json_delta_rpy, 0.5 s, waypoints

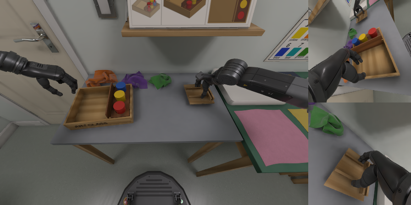R 582 -257 43, -1 0 -100, 100 4 -1, 69, tips 15 4 125, 24 88 125, 6 88 125, -10 42 56, -22 42 51. L 479 373 142, 0 0 -100, -42 91 0, 35, tips 15 -22 124, 24 -71 125, 6 -72 125, -10 -40 66, -22 -39 59. Base. Head 0 42. Camera 161 1 471, 62 0 -79, 0 -100 0

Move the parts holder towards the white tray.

{"right": {"position": {"x": 76.0, "y": -41.1, "z": -2.6}, "rotation": {"roll": 0.0, "pitch": -0.5, "yaw": -0.9}, "grip": 0.56, "thumb": {"thumb_x": 0.9, "thumb_y": 21.6, "thumb_z": -1.2}, "index": {"index_x": -0.8, "index_y": -11.7, "index_z": -0.1}, "middle": {"middle_x": -0.1, "middle_y": -10.6, "middle_z": -1.2}, "ring": {"ring_x": -0.1, "ring_y": -0.2, "ring_z": 0.2}, "little": {"little_x": 0.5, "little_y": -0.4, "little_z": 0.2}}, "left": {"position": {"x": -0.4, "y": 0.2, "z": -0.3}, "grip": 0.37, "thumb": {"thumb_x": 0.0, "thumb_y": 0.6, "thumb_z": 0.0}, "ring": {"ring_x": 0.0, "ring_y": 0.0, "ring_z": 0.2}, "little": {"little_x": 0.2, "little_y": -0.2, "little_z": -0.2}}, "base": {"forward": 0.0, "left": 0.1, "turn_left": 0.0}}
